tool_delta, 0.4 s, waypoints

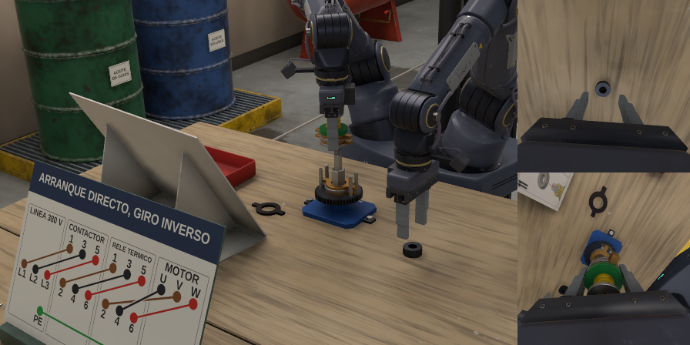R 118 596 1483, 0 100 0, 13 0 99, 57. L 244 697 1285, 0 100 0, -64 0 -77, 56. Base. Camera 759, -2 41 91, 100 6 0

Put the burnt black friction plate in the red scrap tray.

R491491498500500500488 L500500519499500500500 B500500500
